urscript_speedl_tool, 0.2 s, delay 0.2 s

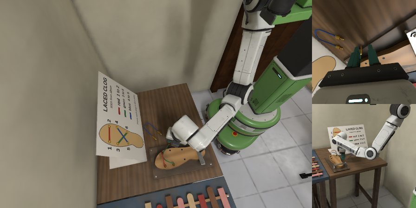R 31 745 240, -16 98 9, 94 18 -30, 26. Base. Camera 790, -6 85 53, 100 7 0

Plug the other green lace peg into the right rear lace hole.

speedl(in_tool([-0.027, -0.044, -0.003, -0.87, -0.05, -0.46]), a=5)
rq_move(184)
set_base([0.000, 0.000, 0.00])
